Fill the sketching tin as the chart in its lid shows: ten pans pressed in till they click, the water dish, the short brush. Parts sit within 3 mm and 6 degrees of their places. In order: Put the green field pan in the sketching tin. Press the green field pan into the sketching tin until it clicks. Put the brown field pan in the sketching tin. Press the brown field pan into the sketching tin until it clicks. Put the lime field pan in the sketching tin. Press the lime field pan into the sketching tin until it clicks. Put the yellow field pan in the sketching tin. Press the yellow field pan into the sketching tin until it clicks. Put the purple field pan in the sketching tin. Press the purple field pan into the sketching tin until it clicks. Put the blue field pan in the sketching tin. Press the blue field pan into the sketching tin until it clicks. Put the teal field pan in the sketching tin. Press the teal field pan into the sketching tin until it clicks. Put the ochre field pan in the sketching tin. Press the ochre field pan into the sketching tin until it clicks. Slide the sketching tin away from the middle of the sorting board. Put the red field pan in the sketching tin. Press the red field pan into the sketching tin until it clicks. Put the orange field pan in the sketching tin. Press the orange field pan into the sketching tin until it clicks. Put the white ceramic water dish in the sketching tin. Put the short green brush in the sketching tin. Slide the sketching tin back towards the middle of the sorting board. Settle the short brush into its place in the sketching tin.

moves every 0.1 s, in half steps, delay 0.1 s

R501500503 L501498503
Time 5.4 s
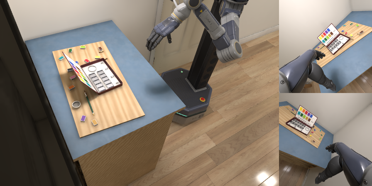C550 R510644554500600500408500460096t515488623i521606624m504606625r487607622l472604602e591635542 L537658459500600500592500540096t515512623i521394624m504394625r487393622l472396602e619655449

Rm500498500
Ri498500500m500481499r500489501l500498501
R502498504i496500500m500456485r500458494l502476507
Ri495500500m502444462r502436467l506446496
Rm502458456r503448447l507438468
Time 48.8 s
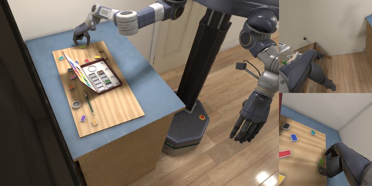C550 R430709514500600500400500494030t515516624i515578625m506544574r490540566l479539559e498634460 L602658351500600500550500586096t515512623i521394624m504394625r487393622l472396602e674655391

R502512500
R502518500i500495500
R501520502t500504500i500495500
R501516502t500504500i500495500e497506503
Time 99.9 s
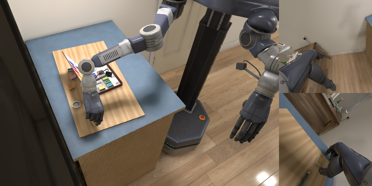C550 R466708381479597486556500417030t515516624i515578625m506544574r490540566l479539559e525639442 L602658350500600500550500586096t515512623i521394624m504394625r487393622l472396602e674655391

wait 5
R501498502
hold
hold
R501504502t500506500i500495500
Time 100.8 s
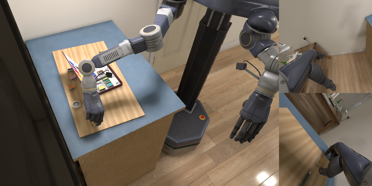C550 R466708381479597486556500417030t515516624i515578625m506544574r490540566l479539559e525639442 L602658350500600500550500586096t515512623i521394624m504394625r487393622l472396602e674655391

R503510503
R501518502t500506500i500495500
R501520502t500505500i500495500
R501516504t500504500i500495500
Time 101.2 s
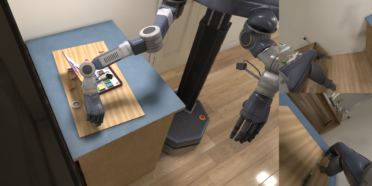C550 R467711381479597486556500417022t515522624i515573625m506544574r490540566l479539559e525640442 L602658350500600500550500586096t515512623i521394624m504394625r487393622l472396602e674655391

R499510504t500504500i500495500
Rt500504500i500495500
R501502502t500504500i500495500
R501500502t500502499i500497499
R501498504t501510497i501490497m500500498r500500498l500500499
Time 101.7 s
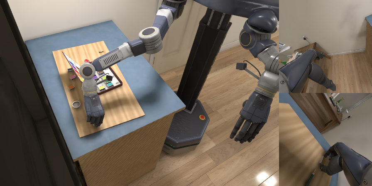C550 R467713381479597486556500417015t515526625i515568626m506544574r490540566l479539559e525642442 L602658350500600500550500586096t515512623i521394624m504394625r487393622l472396602e674655391

R501484504t502518495i502483495m500500497r500500497l500500497
R500464508500502500500t502520494i503481494m500500497e507476496
R502448527500510500500m500500497r500500497e527456492
R504442546500520500500t502520494m500500497r500500497l501501498
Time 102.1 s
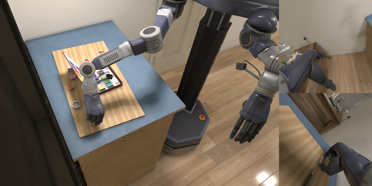C550 R467710382478597486555500417013t515527624i515566625m506544572r490540563l479539557e526639441 L602658350500600500550500586096t515512623i521394624m504394625r487393622l472396602e674655391

R505450557500528500500i502482494m500500497l501501498
R504462561500534500500i500494498m500500497r500500497l501501498
R504474563500536500500t500506498i500494498m500500497r500501497l500500498
R502484552500530500500t498492504i498508504m500500506r500500506l500499505e538476497
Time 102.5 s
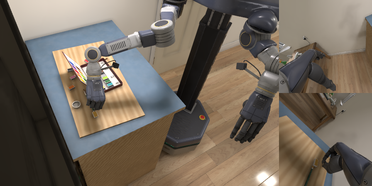C550 R467700393476596490538500407000t516541620i517552621m507544568r490540560l479540555e537629439 L602658350500600500550500586096t515512623i521394624m504394625r487393622l472396602e674655391

R500492527t499493504i499507504
Rt499496503i499505503l500499505
Rt500502501i500499501
R500500502500500500500t500505500i500497500
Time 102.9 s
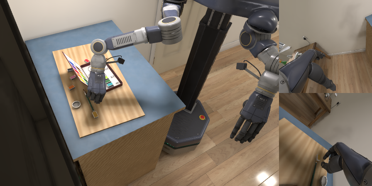C550 R468697400475596493525499403001t515535624i516559625m507544574r490540566l479539559e542625438 L602658350500600500550500586096t515512623i521394624m504394625r487393622l472396602e674655391

Rt500505500i500496500
Rt500504500i500496500
Rt500504500i500496500
R499496498500504500500t500489500i499510500
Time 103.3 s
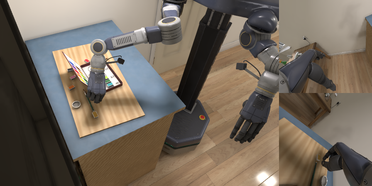C550 R468697400475596493525499403000t515540624i516555625m507544574r490540566l479539560e542625438 L602658350500600500550500586096t515512623i521394624m504394625r487393622l472396602e674655391

R494490490500510498500t500483500i499515500
R493484488499518496500
R494480492499526494500
R495478495501532494500
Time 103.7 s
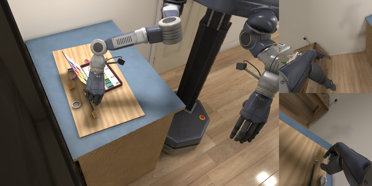C550 R467696398476597495517499402013t515527624i515567626m507544574r490540566l479539560e543625438 L602658350500600500550500586096t515512623i521394624m504394625r487393622l472396602e674655391

R496476493501534494500e518490500
R498476489499534494500
R498478489497536493500
R497486487497536493500
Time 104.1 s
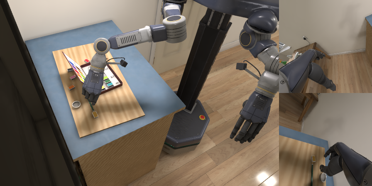C550 R466691396480598501492499400018t515524624i515569626m507544574r490540566l479539560e547623438 L602658350500600500550500586096t515512623i521394624m504394625r487393622l472396602e674655391

R495498486499536494500
R497512487499534494500e509516496
R498520491497536493500e509518496
R499522498496536493500e509520496
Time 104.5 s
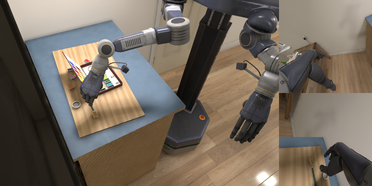C550 R465691392486599505466500406018t515524624i515569626m507544574r490540566l479539560e551625437 L602658350500600500550500586096t515512623i521394624m504394625r487393622l472396602e674655391

R500524500496536493500
R498524500495536495500
R498524500495534495500
R500524502495534495500
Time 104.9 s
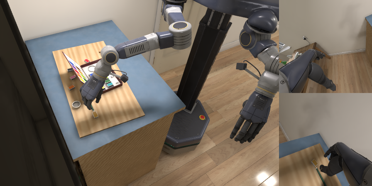C550 R465696391493600504441499419018t515524624i515569626m507544574r490540566l479539560e554630437 L602658350500600500550500586096t515512623i521394624m504394625r487393622l472396602e674655391

R500524502495536495500
R500524502495534495500e508524500
R497524503495532497500
R500522502497526497500
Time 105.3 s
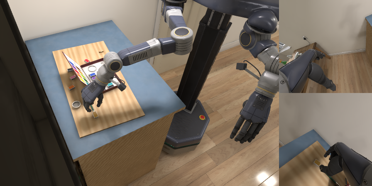C550 R465702391498600502422500437018t515524624i515569626m507544574r490540566l479539560e556636436 L602658350500600500550500586096t515512623i521394624m504394625r487393622l472396602e674655391

R500522502497516497500
R499520504499508498500
R499516504500504500500
R500510502
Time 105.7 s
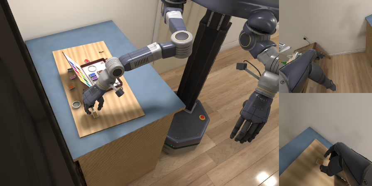C550 R465707391500600500414500449018t515524624i515569626m507544574r490540566l479539560e557640436 L602658350500600500550500586096t515512623i521394624m504394625r487393622l472396602e674655391

R501504502
hold
hold
hold
R499506504500498500500
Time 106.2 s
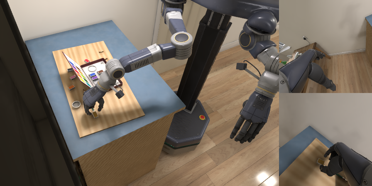C550 R465708391500600500414500449018t515524624i515569626m507544574r490540566l479539560e557642436 L602658350500600500550500586096t515512623i521394624m504394625r487393622l472396602e674655391

R499512504498496500500
R499518504
R499520504500500500500
R500518502
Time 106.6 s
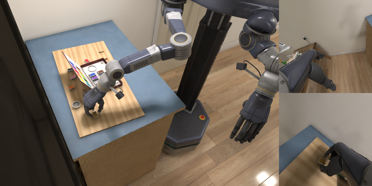C550 R465711391500600500415500448018t515524624i515569626m507544574r490540566l479539560e556642436 L602658350500600500550500586096t515512623i521394624m504394625r487393622l472396602e674655391

R500510502
hold
hold
R501500504
hold
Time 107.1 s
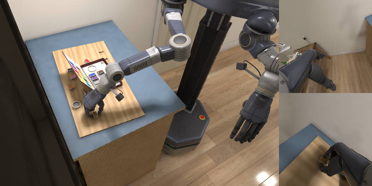C550 R465713391500600500415500448018t515524624i515569626m507544574r490540566l479539560e556644436 L602658350500600500550500586096t515512623i521394624m504394625r487393622l472396602e674655391

R500500502t500505500i500495500
Rt500506500
Ri500494500
Rt500505500i500494500
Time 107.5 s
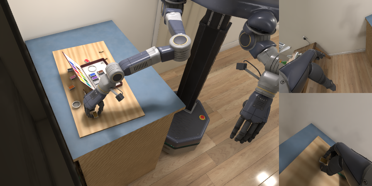C550 R465714391500600500415500448011t515528624i515565626m507544574r490540566l479539560e556644436 L602658350500600500550500586096t515512623i521394624m504394625r487393622l472396602e674655391

Rt500504500i500494500
Rt500504500i501494500
Rt500503499i501495498
Rt501510497i502489496m500500498r500500498l500500498
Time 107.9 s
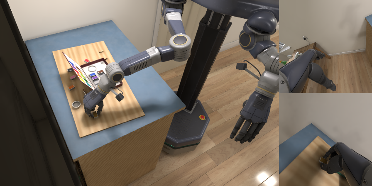C550 R465714391500600500415500448007t515530625i515562626m507544574r490540566l479539560e556644436 L602658350500600500550500586096t515512623i521394624m504394625r487393622l472396602e674655391

Rt502517494i503484493m500500497r500500497l501500497
Rt502518494
R501496504t502518494i503483494m500500497r500500497l501501497
R504484507500502500500i502483494m500500497r500500497
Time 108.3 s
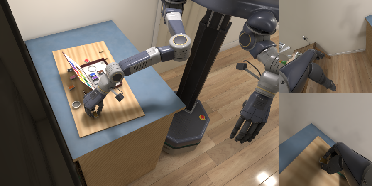C550 R465714391500600500415500448006t515532624i517560625m507544571r490540564l479539557e556644436 L602658350500600500550500586096t515512623i521394624m504394625r487393622l472396602e674655391

R510470509500506500500m500500497l500500498
R520464513500516500500t502516495m500500497r500500497l500500498
R527462517500528500500e536494502
R527456517500534500500m500500497r500501497l500501498
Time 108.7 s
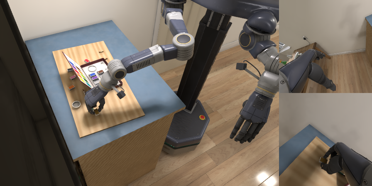C550 R468708393500600500412500453005t515532624i516560625m507544568r490540560l479540554e561643436 L602658350500600500550500586096t515512623i521394624m504394625r487393622l472396602e674655391

R523452516500536500500
R524456520500538500500m500500497l500501498
R526466522500538500500m500500497r499501498
R522496520500536500500
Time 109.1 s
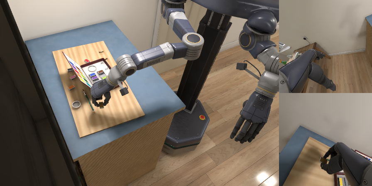C550 R474699396500600500402500479006t515532624i516560625m507544565r491541558l479541552e569643438 L602658350500600500550500586096t515512623i521394624m504394625r487393622l472396602e674655391

R519526517500534498500e507528504
R512542511500534498500m500501500r500502499l500501499e497534503
R505546505500530500500e487534501
R501542504500520500500
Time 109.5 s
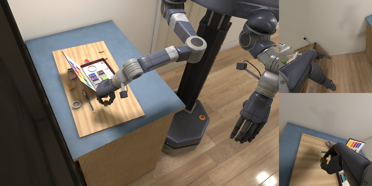C550 R478702399500600500400500506006t515532624i516560625m507545563r490542556l478541551e572649439 L602658350500600500550500586096t515512623i521394624m504394625r487393622l472396602e674655391

R501534504500512498500
R499524504
R500516502
R500514502
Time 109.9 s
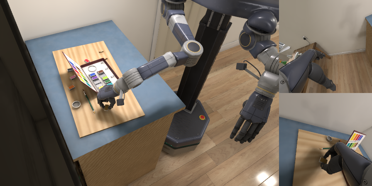C550 R478710399500600500401500516006t515532624i516560625m507545563r490543556l478542550e570654439 L602658350500600500550500586096t515512623i521394624m504394625r487393622l472396602e674655391

R500516502
R500514502
R500508502
hold
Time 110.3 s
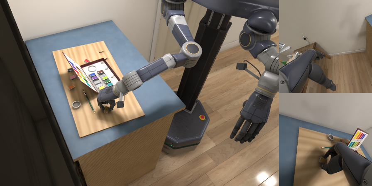C550 R478714399500600500401500516006t515532624i516560625m507545563r490543556l478542550e570656439 L602658350500600500550500586096t515512623i521394624m504394625r487393622l472396602e674655391

hold
hold
R499498504t501509498i501491498
R499494504t499500500i500499500
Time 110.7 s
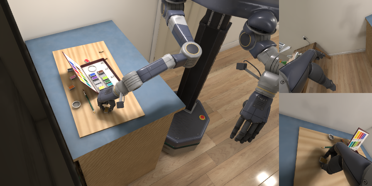C550 R478714399500600500401500516006t515532624i516560625m507545563r490543556l478542550e570656440 L602658350500600500550500586096t515512623i521394624m504394625r487393622l472396602e674655391

R501492502t500498500i500501500
R501490502t500497500i500502500
R500486502t501497500i500504500
R500482502t501494500i500508500m500500502r500499502l500499501
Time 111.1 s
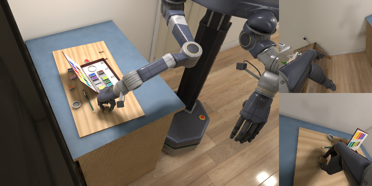C550 R478712399500600500401500516010t515529624i516562626m507545563r490543556l478542550e570655439 L602658350500600500550500586096t515512623i521394624m504394625r487393622l472396602e674655391

R500482502500494500500t500495500m500498506r500497503l501498505
R500482502500486500500m500499504r500498506l500498504
R499488504500476500500i499501500m499500506r500499504l501498506e509480498
R499496504500468500500m499500506
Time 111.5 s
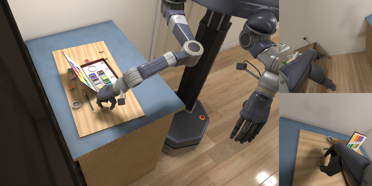C550 R478709399500600500400500509018t515524624i516570626m507544568r490540560l478540555e572652439 L602658350500600500550500586096t515512623i521394624m504394625r487393622l472396602e674655391

R499500504500464502500m500500502r500500502l501500504
R500500502498464500500m500500502r500500502l500500502
R500498502498464500500m500500502r500500502l500500502
R499498504500464500500m500500502r500500502e497468497
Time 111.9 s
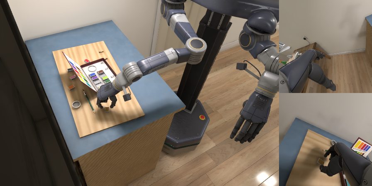C550 R478709399500600500401500485019t515523624i515570626m506544571r490540563l479539559e574649439 L602658350500600500550500586096t515512623i521394624m504394625r487393622l472396602e674655391

R501500502500464500500m500500502r500500502
R499500504500464500500r500500502
R499500504500464500500e483468494
R499498504500464500500
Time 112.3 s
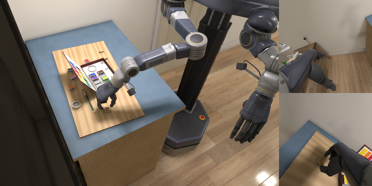C550 R478709399500600500410500456018t515523624i515570626m506544574r490540565l479539560e572640438 L602658350500600500550500586096t515512623i521394624m504394625r487393622l472396602e674655391

R500498502500464500500
R499498504500464500500
R501500502500464500500e474486496
R499500504498464500500
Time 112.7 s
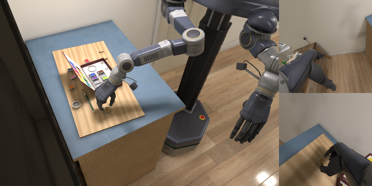C550 R478708399500600500423500436018t515523624i515570626m506544574r490540566l479539560e568637437 L602658350500600500550500586096t515512623i521394624m504394625r487393622l472396602e674655391

R499500504500464500500
R500498502500464500500e466492496
R500498502498464500500
R500498502498464500500
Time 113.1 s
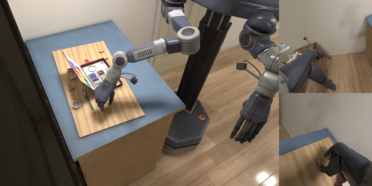C550 R478709399500600500444500417018t515523624i515570626m506544574r490540566l479539560e562634437 L602658350500600500550500586096t515512623i521394624m504394625r487393622l472396602e674655391

R499500504500464500500
R499500504500464500500
R499500504500464500500
R499500504500468500500e465502500
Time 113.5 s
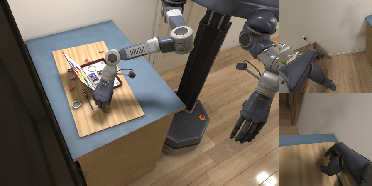C550 R478708399500600500468500405018t515523624i515570626m506544574r490540566l479539560e555635436 L602658350500600500550500586096t515512623i521394624m504394625r487393622l472396602e674655391

R500498502500480500500
hold
hold
hold
